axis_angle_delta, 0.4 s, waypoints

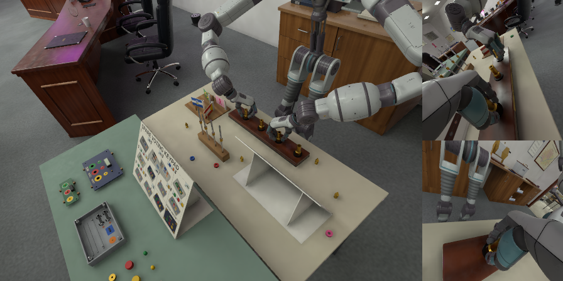R 483 -11 59, 0 -1 -100, -73 68 -1, 19, tips 22 37 153, 34 75 155, 9 77 154. L 480 240 58, 1 0 -100, -44 90 -1, 18, tips 21 -37 153, 35 -76 155, 9 -76 154. Base. Camera 1160 815 1017, -31 -61 -73, -80 58 -14

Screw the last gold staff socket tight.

right position: 0.0 0.0 -0.1; rotation: 0.02 -0.01 -1.00 31.1; gripper: 0.4; thumb: 0.1 1.0 -0.2; index: -0.1 -0.7 -0.2; middle: 0.0 -0.5 -0.2
left position: 0.0 0.0 0.1; rotation: 0.00 0.02 -1.00 31.6; gripper: 0.4; thumb: 0.1 -1.0 -0.3; index: -0.1 0.6 -0.2; middle: 0.0 0.6 -0.2
base: 0.0 0.0 0.0
